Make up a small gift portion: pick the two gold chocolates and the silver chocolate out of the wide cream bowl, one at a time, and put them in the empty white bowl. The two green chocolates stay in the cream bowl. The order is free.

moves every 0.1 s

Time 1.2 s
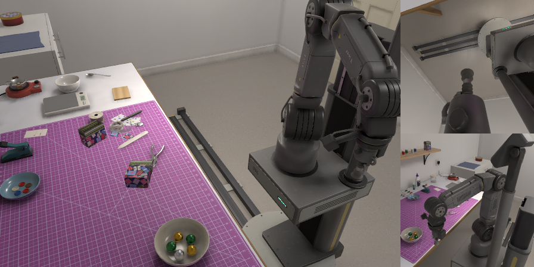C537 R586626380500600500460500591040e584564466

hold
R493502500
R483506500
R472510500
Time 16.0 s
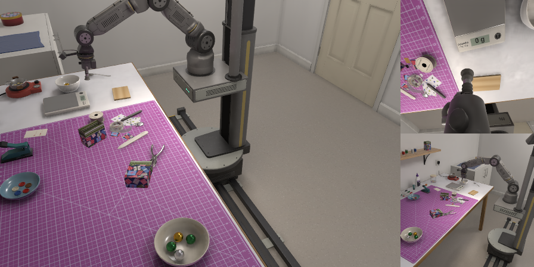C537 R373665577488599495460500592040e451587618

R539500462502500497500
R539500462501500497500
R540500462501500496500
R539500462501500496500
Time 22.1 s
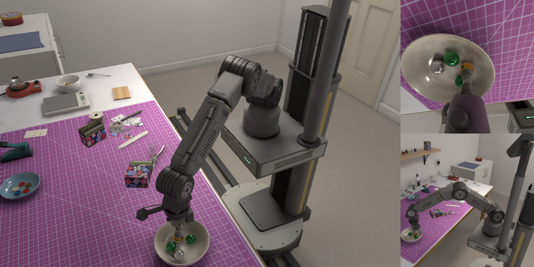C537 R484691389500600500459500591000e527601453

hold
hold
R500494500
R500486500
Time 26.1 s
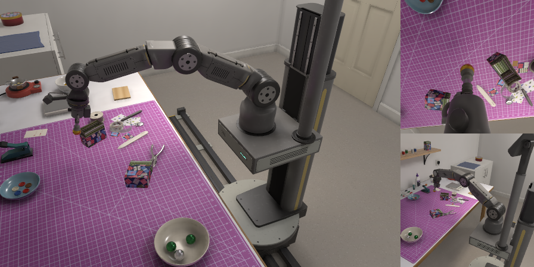C537 R391663478477597491460499592000e487605501

B499461500
B500455500
B499450500
B499446500
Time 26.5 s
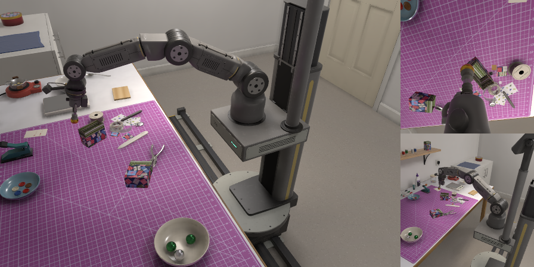C537 R382663499477597491460500592000e479605519

B500441500
B499437500
B499434500
B499432500
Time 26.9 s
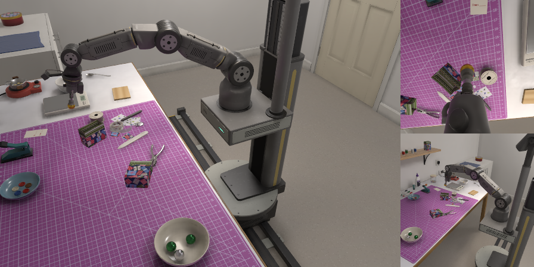C537 R370663525477597491460500592000e468605544

B499430500
B499429500
B499429500
B499430500
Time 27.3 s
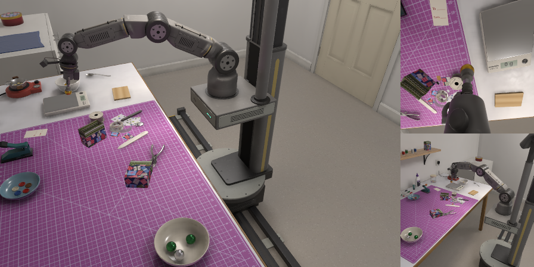C537 R358663553477597491460500592000e455605572

B499431500
B499434500
B499437500
B499440500
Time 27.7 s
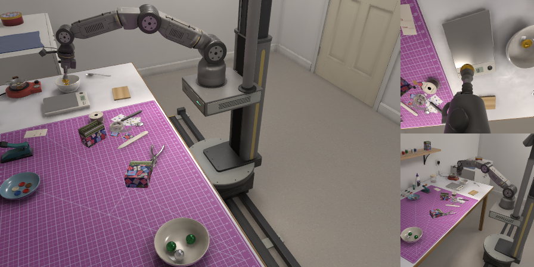C537 R346663580478597491460500592000e444605599

B499444500
B500449500
B500455500
B499461500
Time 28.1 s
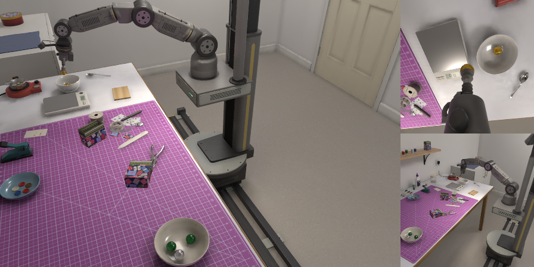C537 R337663600478597491460500592000e434605620

B499468500
B500474500
B500481500
B500488500
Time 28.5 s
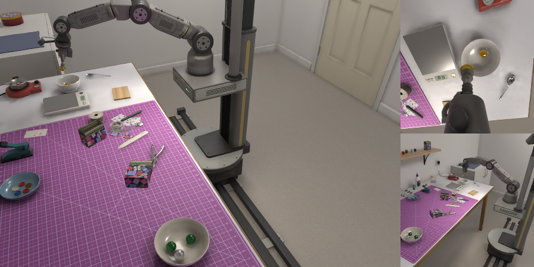C537 R333663609478597491460500592000e429605631

hold
hold
hold
hold
hold
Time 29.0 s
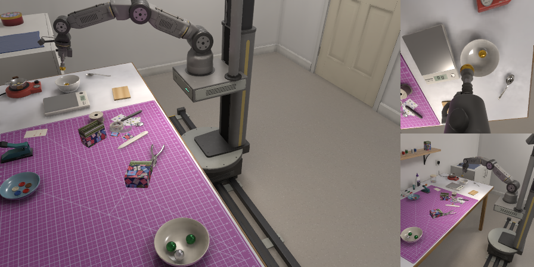C537 R333663609478597491460500592000e429605632

R500511503
R499524506
R498536507
R499542505
